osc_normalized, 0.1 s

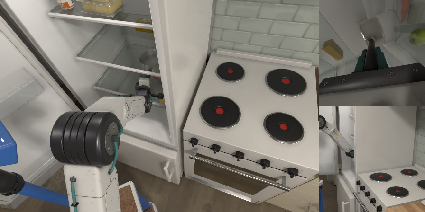R 609 669 84, 43 87 -24, -22 -16 -96, 21. Camera 474 -24 783, 13 57 -81, 91 -39 -12

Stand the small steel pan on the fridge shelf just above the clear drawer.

[0.000, 0.000, 0.000, 0.000, 0.000, 0.000, 0.79]
